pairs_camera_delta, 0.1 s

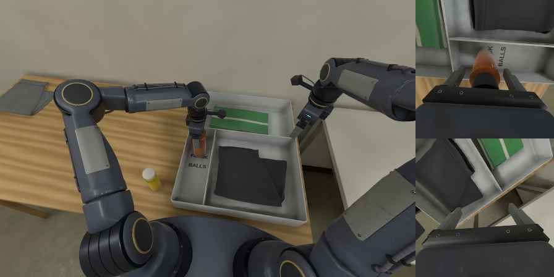R 328 -51 653, 1 49 87, 64 -68 37, 110. L -35 -10 782, 0 58 82, -17 81 -57, 88. Base. Head 8 55. Camera 778, 0 -57 -82

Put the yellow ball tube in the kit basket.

R: position x=+0 y=+0 z=+0 | L: position x=+0 y=-12 z=-19 rotation rx=+0.4 ry=+0.0 rz=+0.0 | base forward=+0 left=+0 turn_left=+0.0 | head pan=-0.1 tilt=+0.0
